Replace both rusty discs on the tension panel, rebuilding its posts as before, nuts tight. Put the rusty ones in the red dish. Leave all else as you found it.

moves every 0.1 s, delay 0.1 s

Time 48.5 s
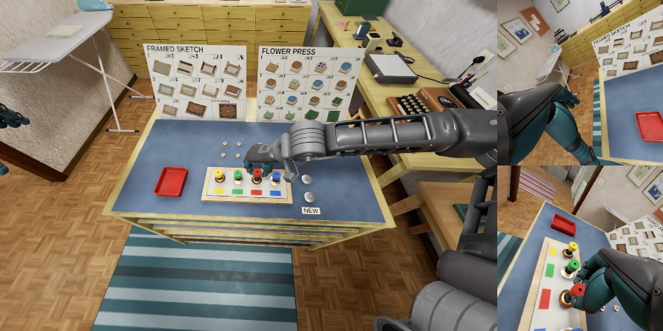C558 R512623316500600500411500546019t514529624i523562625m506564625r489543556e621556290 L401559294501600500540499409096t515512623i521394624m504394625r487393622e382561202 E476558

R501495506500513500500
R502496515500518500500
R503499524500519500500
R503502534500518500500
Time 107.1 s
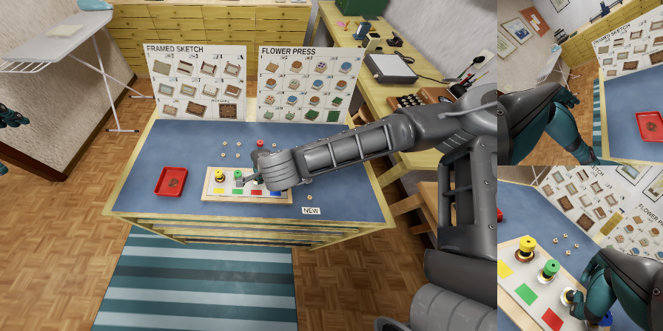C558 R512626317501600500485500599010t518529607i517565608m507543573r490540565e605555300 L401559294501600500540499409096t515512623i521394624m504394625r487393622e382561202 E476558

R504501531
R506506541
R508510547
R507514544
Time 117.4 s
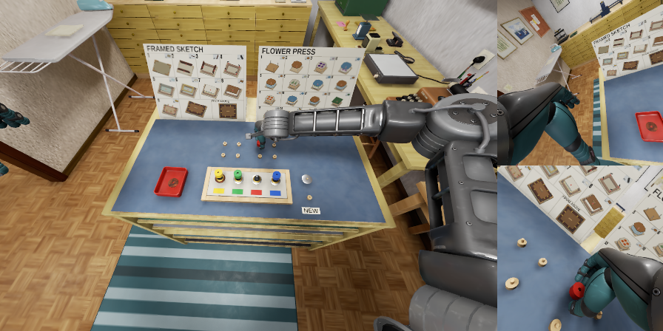C558 R517638360500600500486500599033t515521624i523569626m506569625r490540566e601561302 L401559294501600500540499409096t515512623i521394624m504394625r487393622e382561202 E476558

Rt500504500i500495500m500495500
Rt500504500i500495500m500495500
Rt500504500i500494500m500495500
Rt500504500i500494500m501500500
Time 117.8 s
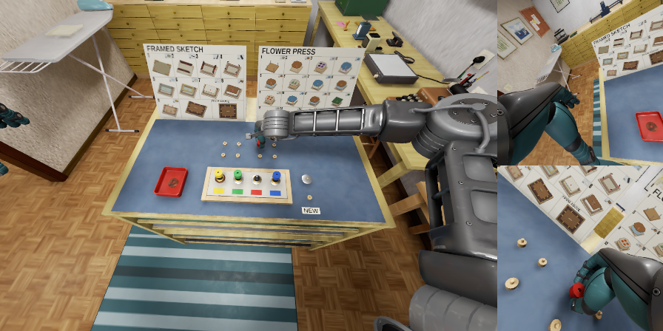C558 R517638360500600500486500599024t515525624i523564626m506564626r490540566e601561302 L401559294501600500540499409096t515512623i521394624m504394625r487393622e382561202 E476558

Rt500504500i500500499
Rt500505499i500496498m500496498r500500499
Rt501511497i499492497m499491497r500500497
Rt501513496i499490497m499490496
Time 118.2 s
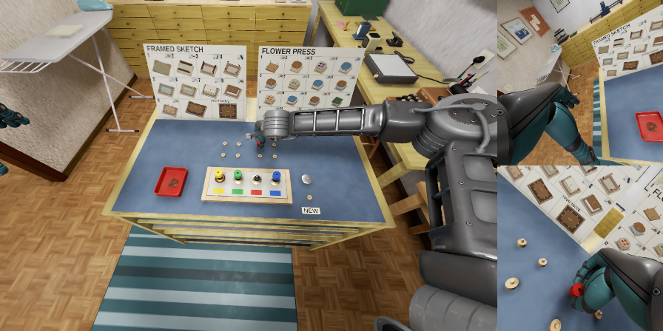C558 R517638360500600500486500599021t515527624i524563625m507564625r490540566e601561302 L401559294501600500540499409096t515512623i521394624m504394625r487393622e382561202 E476558

R500498500t502514496r500500497
R500495500t502517495i498490497m500490496r500500497
R500491500t502518495m500489496r500500497
R500488500t502519494i498490497r500500497
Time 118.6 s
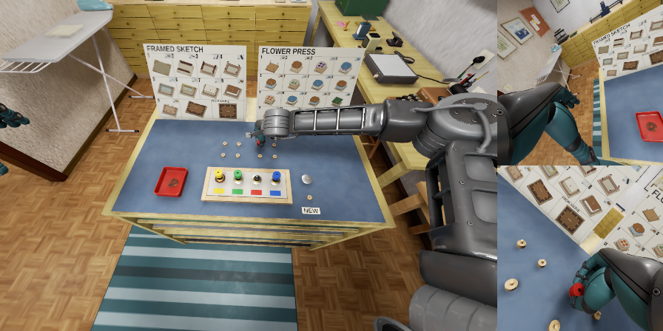C558 R517636360500600500486500599019t515528624i524561625m507562625r490540561e602561302 L401559294501600500540499409096t515512623i521394624m504394625r487393622e382561202 E476558

R499485497500494500500r500500497
R499483493500486500500t502520494i498490497
R499483485500481500500r500501498
R498484475500481500500
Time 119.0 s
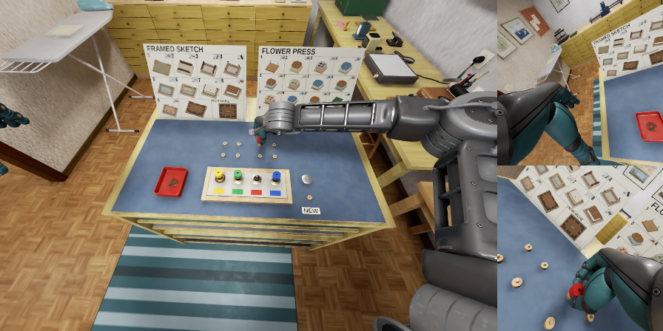C558 R517630358500600500474500596019t516528624i524561625m507562625r490540558e604559301 L401559294501600500540499409096t515512623i521394624m504394625r487393622e382561202 E476558

R496486465500481500500
R495488459500481500500r500501499
R496490456500481500500
R495491455499481500500e518496489
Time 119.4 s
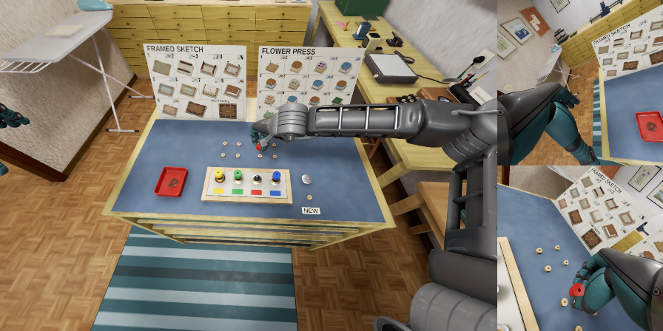C558 R515624341500600501445500584019t516527624i524561625m507562625r490542557e615559295 L401559294501600500540499409096t515512623i521394624m504394625r487393622e382561202 E476558

R495493455499480500500r500501499
R495494456499480500500
R496497459499481500500
R497499466500481500500
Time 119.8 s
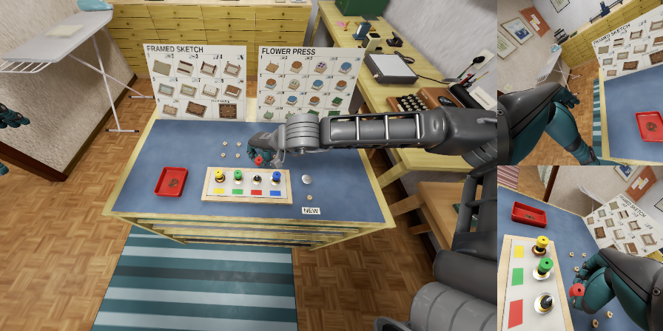C558 R513622323500600500424500565019t516527624i524561625m507562625r490543556e620559292 L401559294501600500540499409096t515512623i521394624m504394625r487393622e382561202 E476558

R497502476500481500500
R498504485500481500500
R499503493499487500500
hold
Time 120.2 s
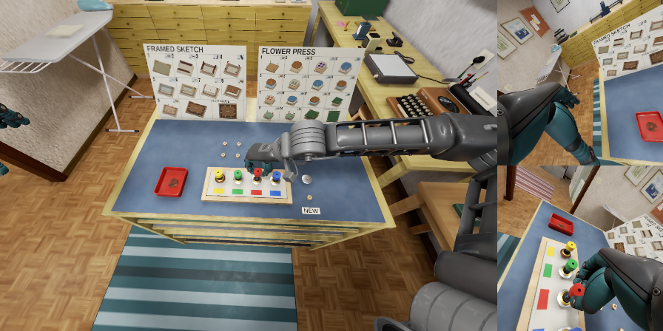C558 R512623316500600500411500546019t516527624i524561625m507562625r490543556e622560291 L401559294501600500540499409096t515512623i521394624m504394625r487393622e382561202 E476558

hold
R499501501
R499503501
R499504501
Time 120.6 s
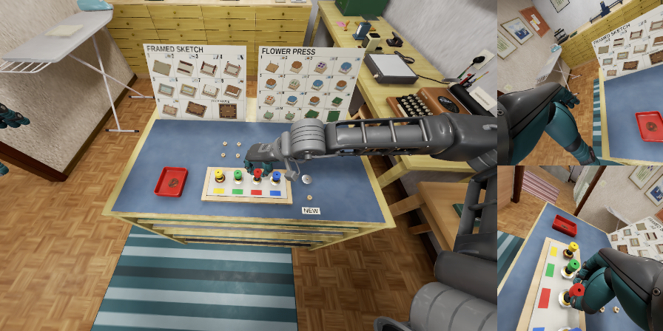C558 R512623316500600500410501544019t516527624i524561625m507562625r490543556e622560291 L401559294501600500540499409096t515512623i521394624m504394625r487393622e382561202 E476558

R500505500
R500505500
R500505500
hold
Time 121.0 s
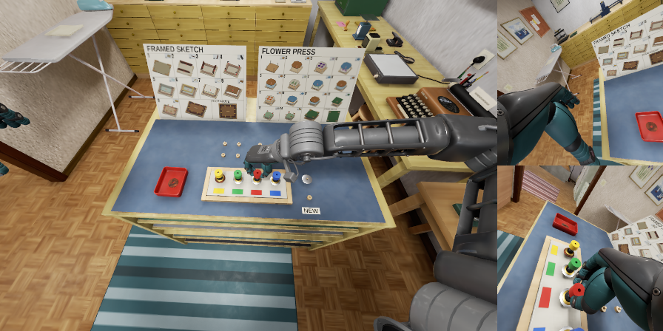C558 R512625316500600499410501544019t516527624i524561625m507562625r490543556e621561291 L401559294501600500540499409096t515512623i521394624m504394625r487393622e382561202 E476558

hold
hold
R501501500500511500500
R501501500500523500500
R501501500500535500500
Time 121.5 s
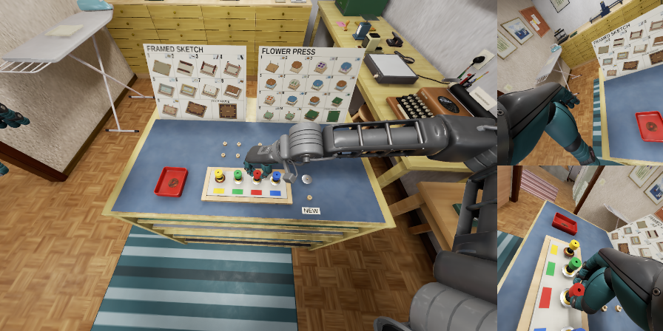C558 R512626316500600499415500553019t516528624i524561625m507562625r490543556e621561292 L401559294501600500540499409096t515512623i521394624m504394625r487393622e382561202 E476558

R501501500500543500500
R500501500500549500500
R500501500500553500500e456488522
R500501500500555500500
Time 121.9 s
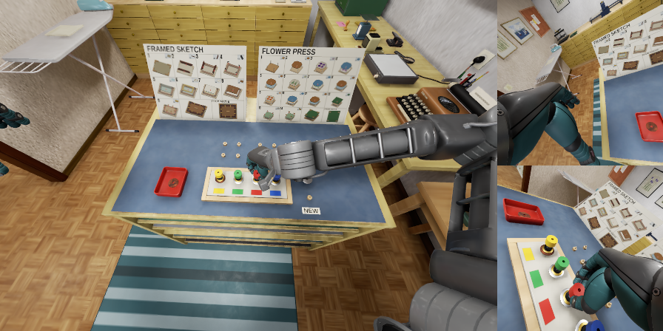C558 R512625316500600499453501588019t516527624i524561625m507562625r490543556e613559296 L401559294500600500540499409096t515512623i521394624m504394625r487393622e382561202 E476558

R500501500500555499500
R500501500499555499500
R500501500499555499500e448491511
R500501500500555499500e451488506
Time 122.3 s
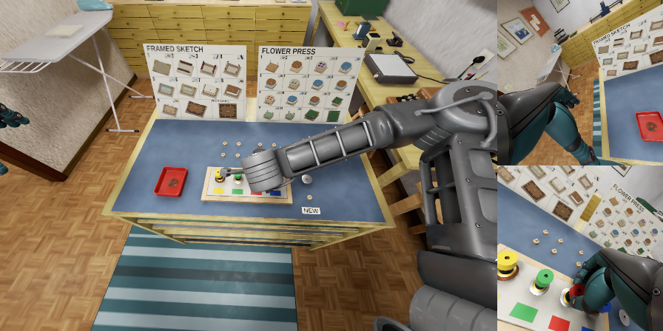C558 R512625316500600500529500596019t515527624i524561625m507562625r490543556e593556304 L401559294500600500540499409096t515512623i521394624m504394625r487393622e382561202 E476558

R500501500500555499500
R500500500499555500500
R500500500499555500500t504521493i498491497
R500501500499555500500
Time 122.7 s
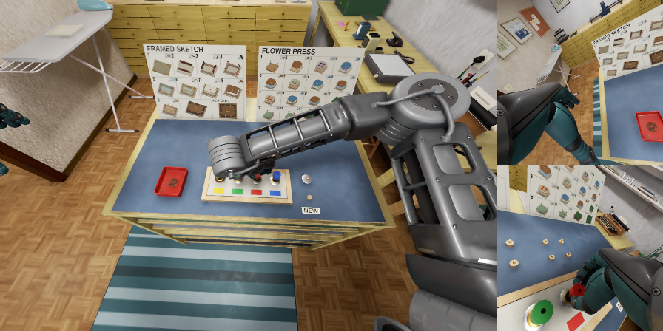C558 R512625316500600500592500539019t515527624i524560625m507562625r490543556e574557307 L401559294500600500540499409096t515512623i521394624m504394625r487393622e382561202 E476558

R499501500499556500500e488510502
R499500500499556500500
R499501500500555500500
R499501500500555500500
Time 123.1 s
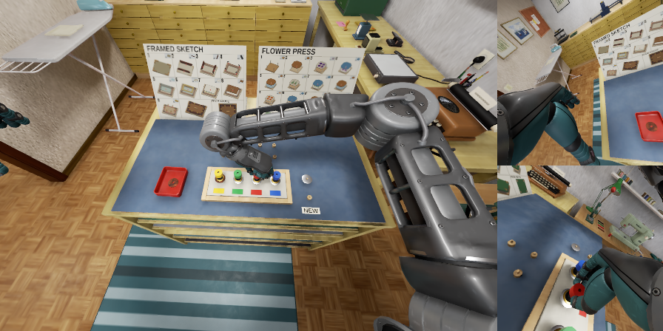C558 R512625316500600500596500472019t515528624i523561625m507562625r490543556e571560308 L401559294500600500540499409096t515512623i521394624m504394625r487393622e382561202 E476558

R499500501499556501500
R499500501499556501500e524506500
R500501501500556501500
R499501501500555501500
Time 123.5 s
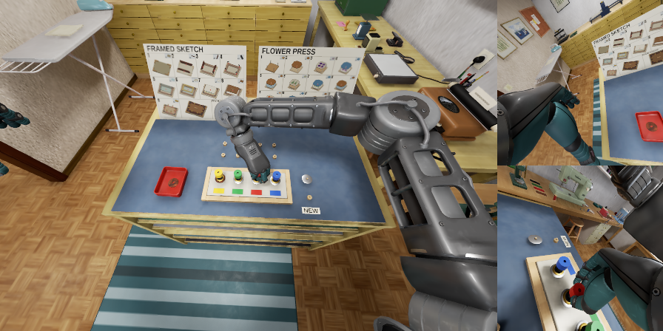C558 R512625316501600500549500413019t516528624i524561626m507562625r490543556e578564308 L401559294501600500540499409096t515512623i521394624m504394625r487393622e382561202 E476558

R500500501500555501500
R500500501500556501500e545500490
R500500501500556502500
R500500501500556502500
